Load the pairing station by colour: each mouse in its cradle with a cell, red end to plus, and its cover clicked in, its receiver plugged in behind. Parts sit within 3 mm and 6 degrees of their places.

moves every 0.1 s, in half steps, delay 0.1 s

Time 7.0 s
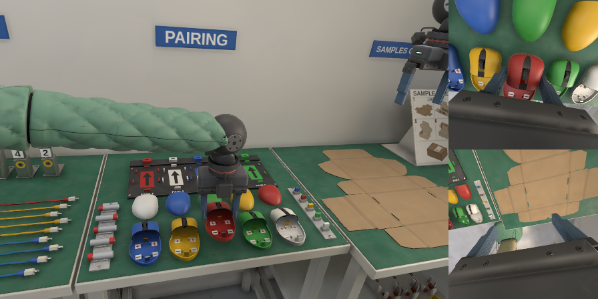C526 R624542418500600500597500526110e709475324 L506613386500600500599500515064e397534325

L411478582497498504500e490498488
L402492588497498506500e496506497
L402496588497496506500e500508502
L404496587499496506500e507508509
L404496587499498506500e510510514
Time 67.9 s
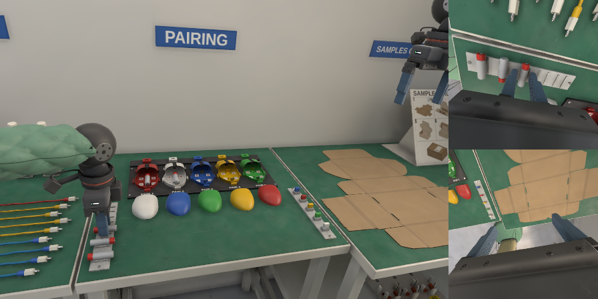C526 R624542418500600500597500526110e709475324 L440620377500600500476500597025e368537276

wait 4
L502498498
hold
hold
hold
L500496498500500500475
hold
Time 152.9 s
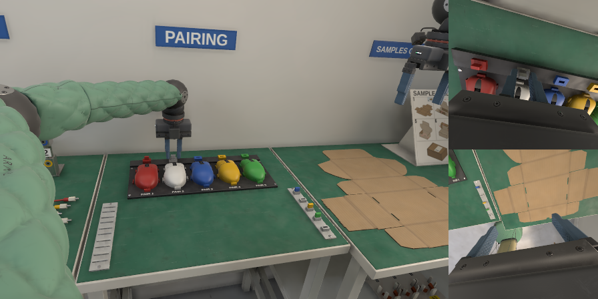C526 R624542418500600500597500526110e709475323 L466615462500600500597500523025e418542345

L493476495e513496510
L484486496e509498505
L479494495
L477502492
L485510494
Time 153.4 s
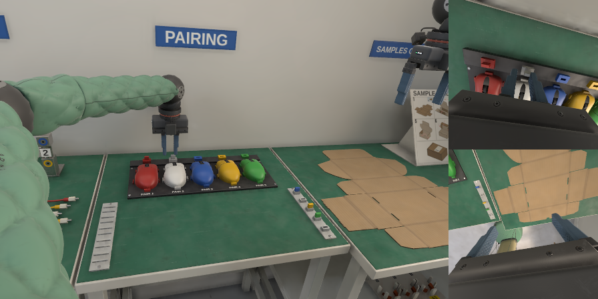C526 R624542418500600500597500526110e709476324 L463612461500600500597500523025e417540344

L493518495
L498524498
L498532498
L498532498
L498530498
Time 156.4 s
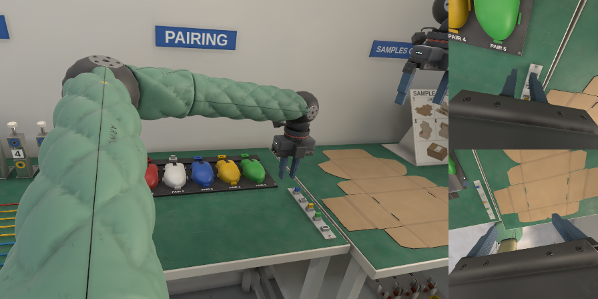C526 R624542418500600500597500526110e709475324 L559610430499600500597501523025e452533362

L534520487e534522513
L509512493
L503502496
hold
hold
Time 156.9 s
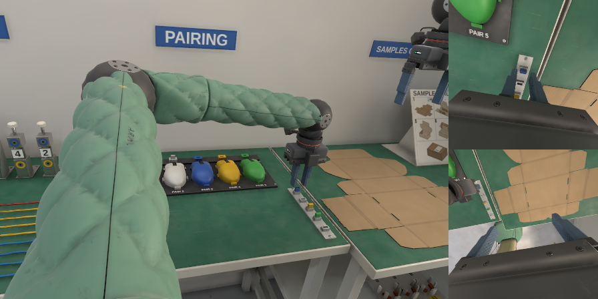C526 R624542418500600500597500526110e709474324 L565613428500600500597500523025e458534364

L498508498
L498520498
L498524498
L498520498
hold
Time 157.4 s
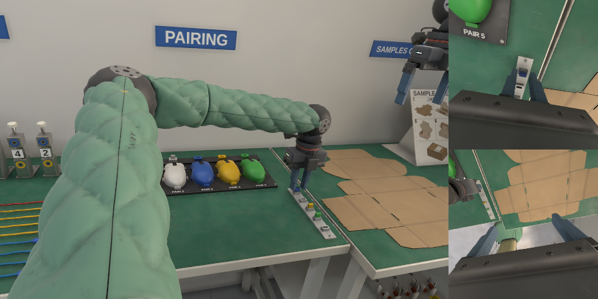C526 R624542418500600500597500526110e709475324 L565617428500600500597500523025e459536364

hold
L498496498
hold
L498498498500500500475
hold
hold
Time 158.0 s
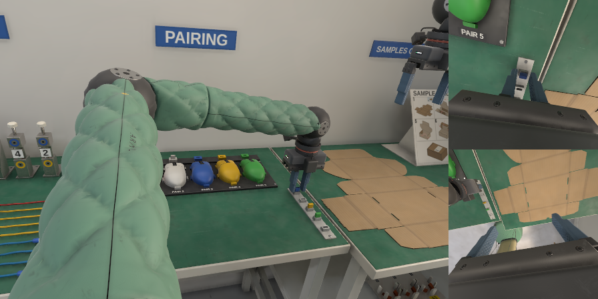C526 R624542418500600500597500526110e709475324 L565618428500600500597500523020e459538364

hold
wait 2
L498492498
L498476498
L494456499e504484499
L474440510e495478495
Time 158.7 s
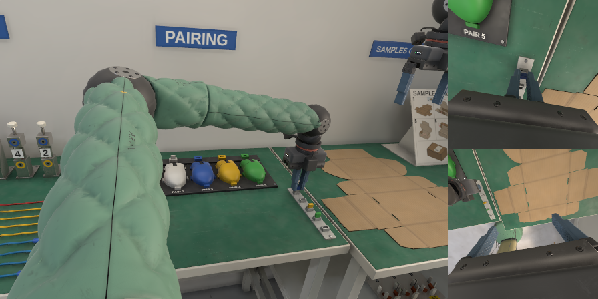C526 R624542418500600500597500526110e709475324 L565616428500600500597500523014e458537364

L448438525498500500500e481482491
L413454541496500499500e465498489
L389478552494500501500e461508488
L378492556494500501500
L376494560494498501500
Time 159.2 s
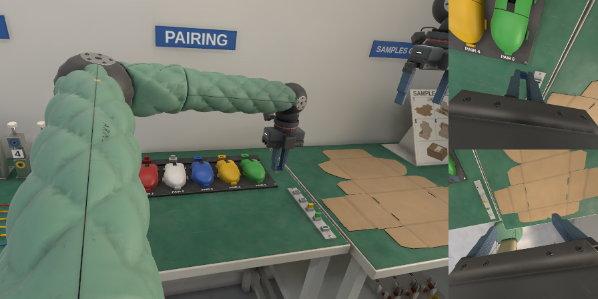C526 R624542418500600500597500526110e709475324 L546606437499600497597501523014e450532361

L378498559494498501500
L378498559493500503500e484520496
L378496557493500503500e492516499
L374494558491500503500e500518502
L374496560494500501500e505524507
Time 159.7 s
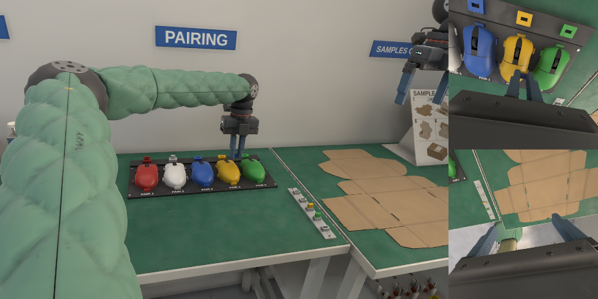C526 R624542418500600500597500526110e709475324 L518606451499600491597504523014e441535357

L378502559494500501500e515528510
L391512550495500503500e522530513
L415522540e526536516
L446528522500500502500e524534516
L476526509e524530516
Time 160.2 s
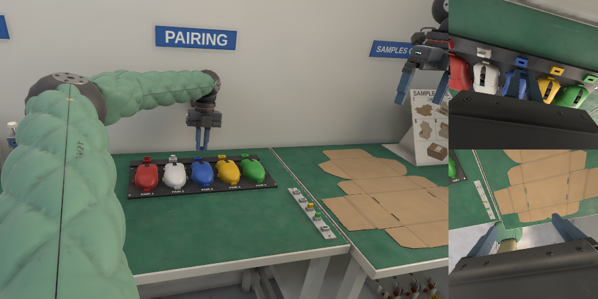C526 R624542418500600500597500526110e709475324 L488609466497599485597506523014e440539357

L494516499e521522511
L498504498e522518513
Le521516511
hold
hold
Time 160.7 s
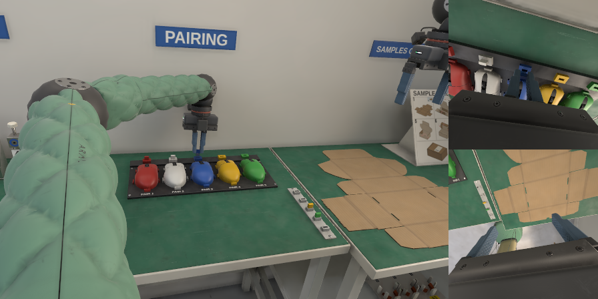C526 R624542418500600500597500526110e709475324 L487612467497599485597506523014e440542358

L500502498498500500500
L500506498
L500506498
L500502498
L502500500
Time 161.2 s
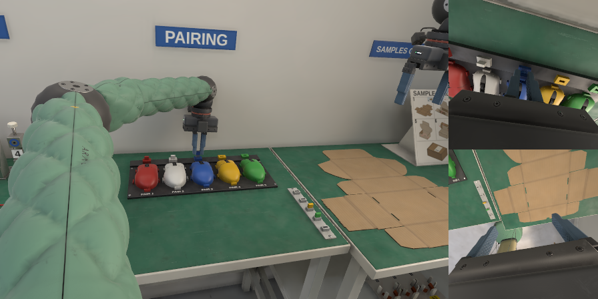C526 R624542418500600500597500526110e709475324 L487613467497599484597507523014e441543358

L502500500502500498500
L502500500512500498500
L499502496523500495500
L497506495523500495500
L497510495515500496500e483504489
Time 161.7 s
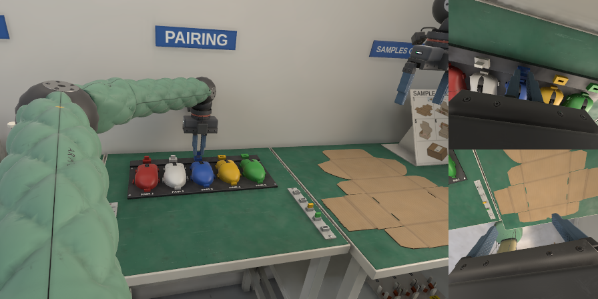C526 R624542418500600500597500526110e709475324 L487614467498600492597503523014e436543356

Le502508500
L500498498504500499500
hold
hold
L498496498500500500511
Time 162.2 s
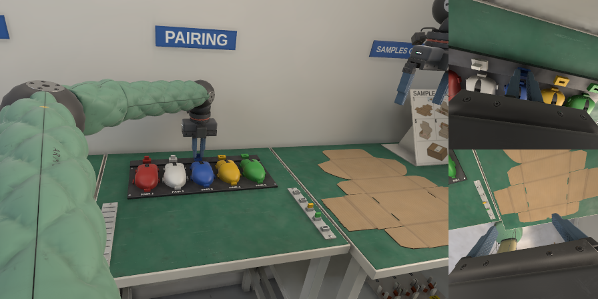C526 R624542418500600500597500526110e709475324 L487616467500600499597500523014e432542354

hold
hold
hold
L499494496
L499484496
L496476497
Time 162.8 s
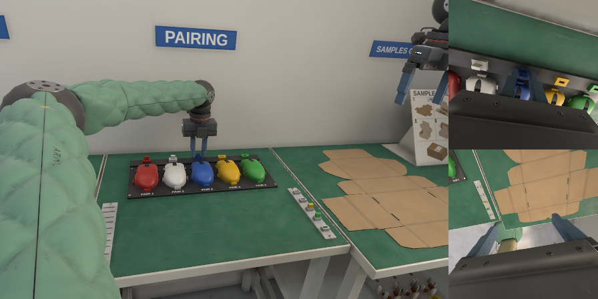C526 R624542418500600500597500526110e709475324 L487616467500600499597500523025e432542354

L492476497
L487486494
L479496493
L477504492
L485512494
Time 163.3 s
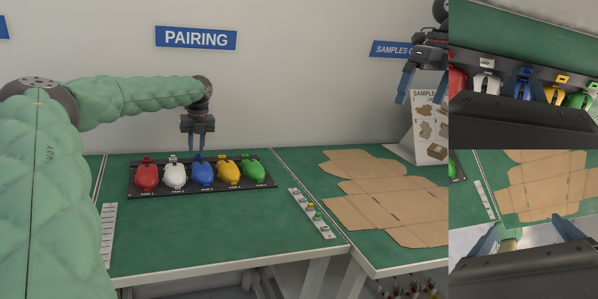C526 R624542418500600500597500526110e709475324 L485612466500600499597500524025e430541352

L495518495e515514508
L498524498
L498530498
L499532496
L499528496
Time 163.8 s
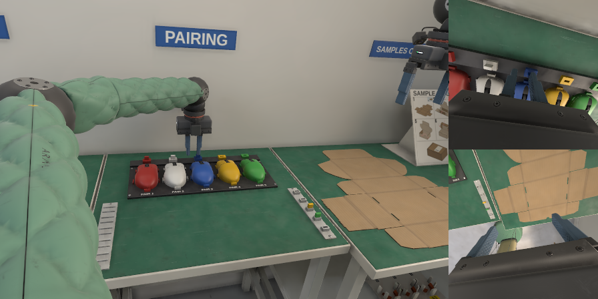C526 R624542417500600500597500526110e709475324 L483613466501600500597499523025e429541352

L499516496
L499502496
L499500496
hold
hold
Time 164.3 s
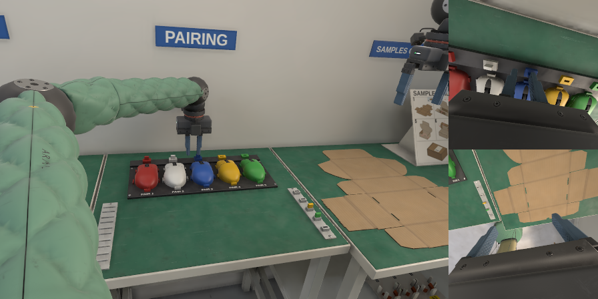C526 R624543418500600500597500526110e709475324 L483613466501600499597499523025e429541352

L507488491
L521476481
L552470461
L579476443500498500500e511486506
L599486432500496500500e517486509
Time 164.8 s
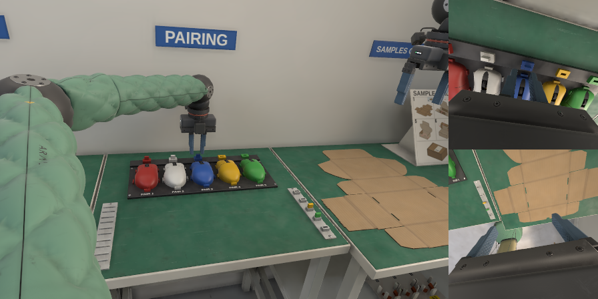C526 R624542418500600500597500526110e709475323 L488610462500600499597500523025e428539351

L606492427500496500500e521490511
L606498427500496500500e524500514
L606496427500496500500e530498517
L604498427500494498500e534498519
L604496429500494498500e537496520
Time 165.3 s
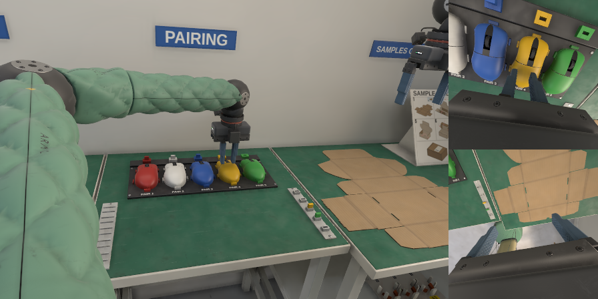C526 R624542418500600500597500526110e709475324 L514609445499600500596501527025e430534352

L604498427e543500523
L604498427500496500500e549504526
L604498429500496500500e553502526
L606496427500494500500e559498527
L606498427e563502528
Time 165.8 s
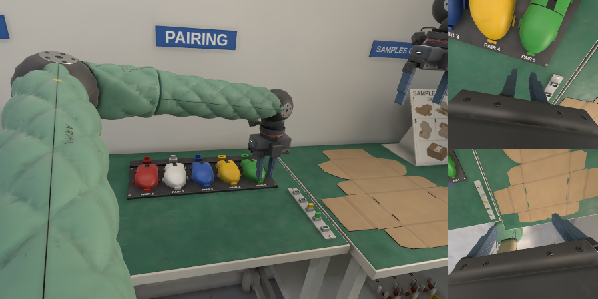C526 R624542418500600500597500526110e709475324 L541609427499600500595500531025e439531356

L601498430498496498500e563502526
L595506433
L577510447500498500500
L552518461
L525518480
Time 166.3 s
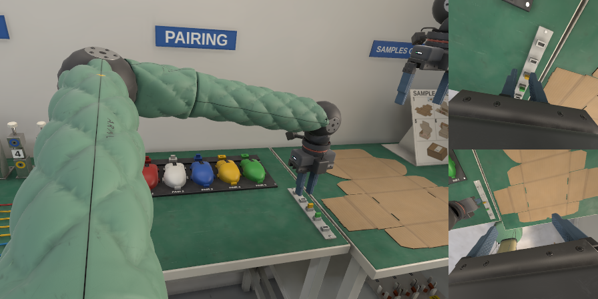C526 R624542418500600500597500526110e709475324 L566610411500600500594501534025e453530361

L507512491
hold
hold
hold
L498498498500512498500
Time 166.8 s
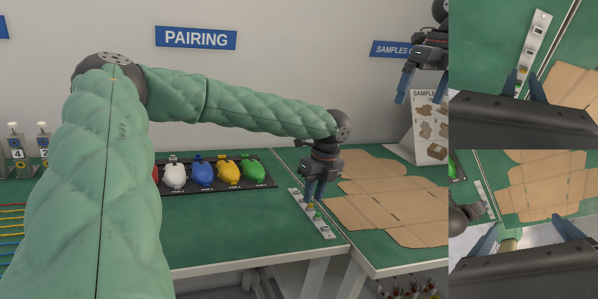C526 R624542418500600500597500526110e709475324 L570613408499600500594501534025e455531362

L498502500500524498500
L498512500500520500500
L500518498e511514506
L501520496
L498516498
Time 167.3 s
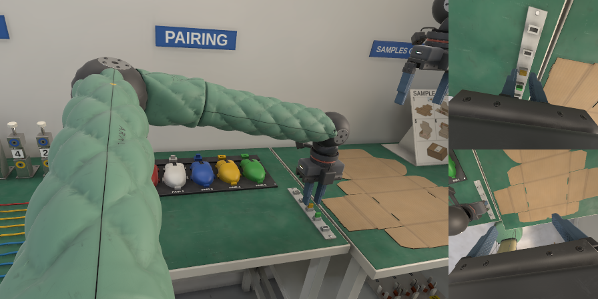C526 R624542418500600500597500526110e709475324 L570616409500600500597500523025e455533363

hold
hold
L498496498
hold
L498498498500500500475
hold
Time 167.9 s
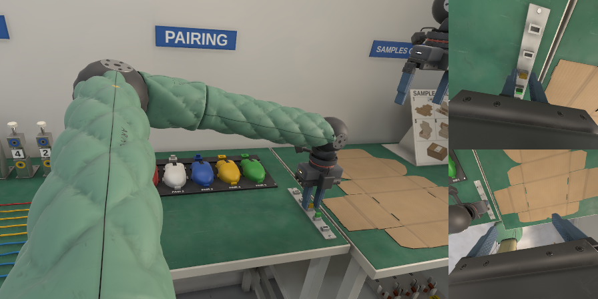C526 R624542418500600500597500526110e709475324 L570618409500600500597500523025e456534363

hold
hold
hold
hold
L500492498
L500476498
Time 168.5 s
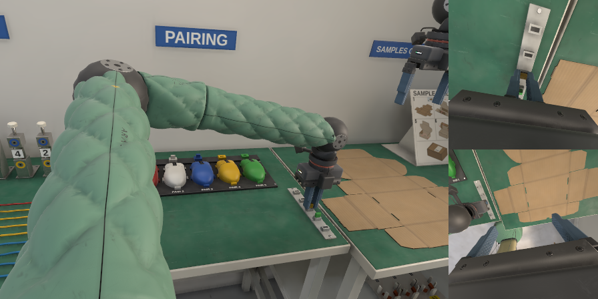C526 R624542418500600500597500526110e709475324 L570618409500600499597500523014e456534363

L496456501
L477440519
L456440540
L431456567498500500500e479498493
L412476588494500501500e481510495
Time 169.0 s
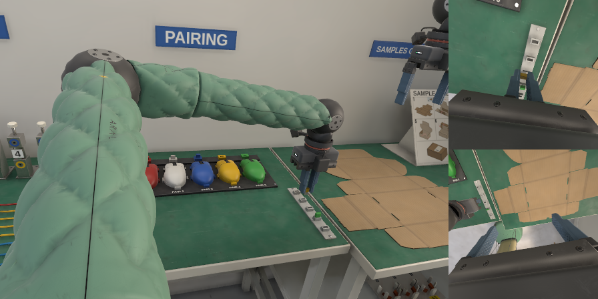C526 R624542418500600500597500526110e709475324 L564607414500600499597500523014e452530361

L403492597492500501500e484520498
L405496595494500501500e495524503
L405496595493500503500e503522505
L405496595493500503500e511526508
L403498595494500501500e517530511
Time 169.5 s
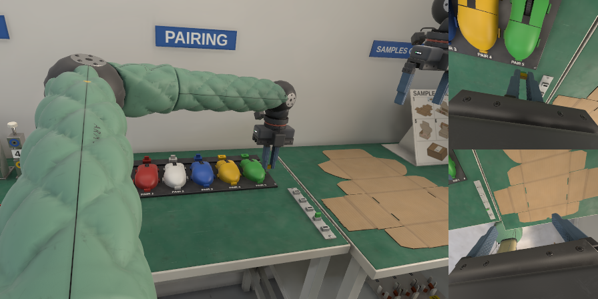C526 R624542418500600500597500526110e709475324 L540606439499600492597503523014e447532359

L401498596494500501500e528528514
L403498597493500503500
L407500593495500503500
L415510584498500502500
L431520567498500502500
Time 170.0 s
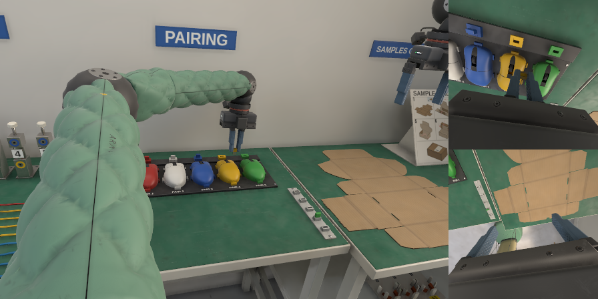C526 R624542418500600500597500526110e709475324 L516606464498599486597505523014e452538362

L455526542e554536518
L481528517e542528514
L496516501
hold
hold
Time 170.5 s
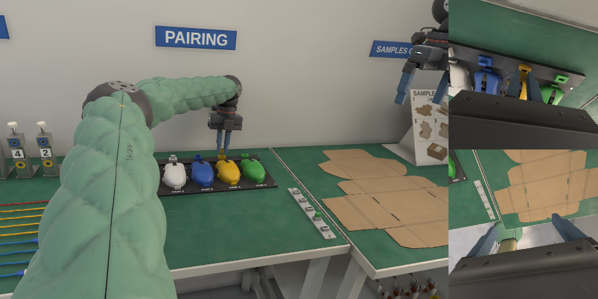C526 R624542418500600500597500526110e709475324 L508612472497599485597506523014e457543364

hold
L500502498
L501506496498500500500
L499506496
L498502498
L500500500
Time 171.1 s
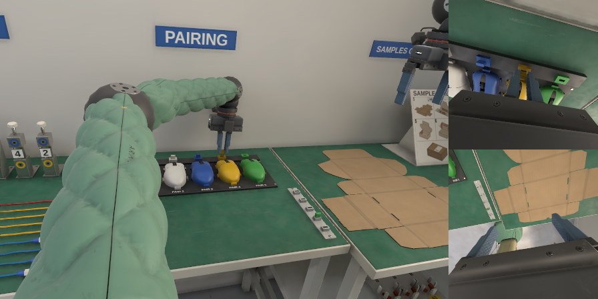C526 R624542418500600500597500526110e709475324 L508614472497599484597507522014e458544365

L504500501502500498500
L502500498512500498500
L499502496523500495500
L497506493523500495500
L497508493515500496500
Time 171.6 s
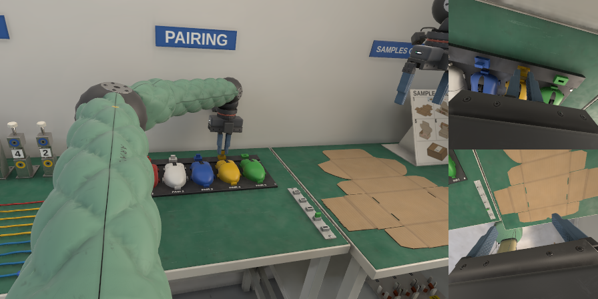C526 R624542418500600500597500526110e709475324 L508614472498600492597503523014e453543363

L501504496
L501498496502500498500
hold
hold
L500496498500500500511
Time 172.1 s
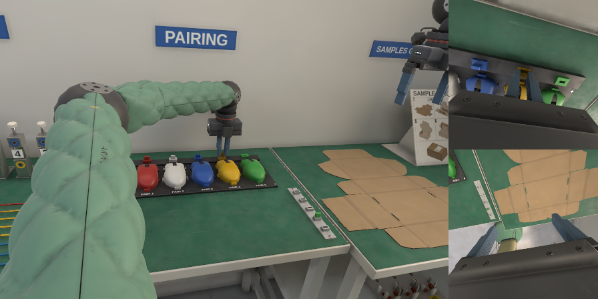C526 R624542418500600500597500526110e709475324 L508616472500600499597500523014e448543361

hold
hold
hold
L496494497
L497484495
